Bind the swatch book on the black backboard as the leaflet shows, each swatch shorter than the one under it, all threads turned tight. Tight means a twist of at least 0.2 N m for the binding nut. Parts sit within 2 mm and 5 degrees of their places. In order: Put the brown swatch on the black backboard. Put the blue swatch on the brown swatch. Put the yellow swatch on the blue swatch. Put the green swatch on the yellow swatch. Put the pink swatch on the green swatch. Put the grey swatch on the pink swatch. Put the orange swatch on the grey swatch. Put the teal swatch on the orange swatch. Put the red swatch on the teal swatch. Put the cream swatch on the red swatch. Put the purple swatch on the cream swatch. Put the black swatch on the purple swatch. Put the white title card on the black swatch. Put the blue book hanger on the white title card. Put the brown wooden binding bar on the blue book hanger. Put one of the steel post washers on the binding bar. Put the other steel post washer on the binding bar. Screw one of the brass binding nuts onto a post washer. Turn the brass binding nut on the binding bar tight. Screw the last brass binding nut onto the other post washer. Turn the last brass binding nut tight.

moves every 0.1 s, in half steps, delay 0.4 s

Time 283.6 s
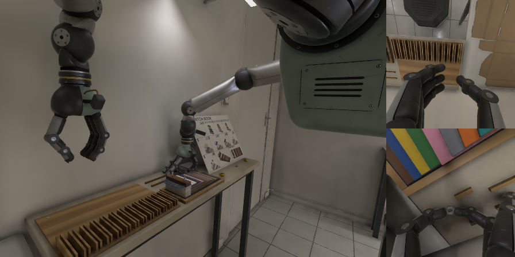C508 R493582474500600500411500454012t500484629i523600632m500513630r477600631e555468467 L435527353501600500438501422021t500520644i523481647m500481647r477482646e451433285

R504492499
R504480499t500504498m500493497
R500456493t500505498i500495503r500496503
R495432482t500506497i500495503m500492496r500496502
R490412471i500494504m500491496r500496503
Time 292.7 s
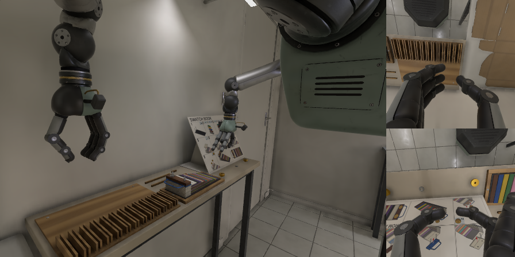C508 R546552488500600500440500420018t500481629i523603629m500517631r477601631e612448483 L435527353501600500438501422021t500520644i523481647m500481647r477482646e451433285

R522548519500496500500e498528501
R521548520501496502500e496522501
R522546519501496502500
R519542518501496502500
R516536513502496499500e496526501 Le498500504
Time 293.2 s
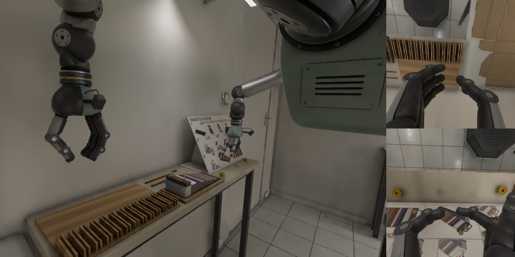C508 R556562499500600500446500416018t500481629i523603629m500517631r477601631e619454483 L435527353501600500438501422021t500520644i523481647m500481647r477482646e451432285

R511524509e499526498
R508512504e497510499
R503502501e497504499
Re496502501
hold
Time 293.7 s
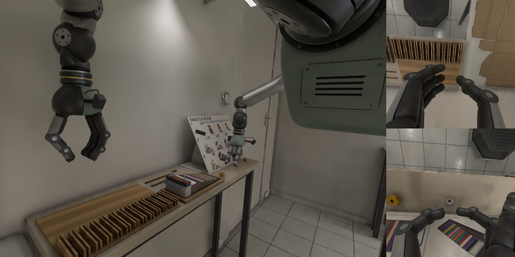C508 R561574504500600500450500414018t500481629i523603629m500517631r477601631e619460483 L435527353501600500438501422021t500520644i523481647m500481647r477482646e451433285

hold
hold
R499498498
R498498497
hold
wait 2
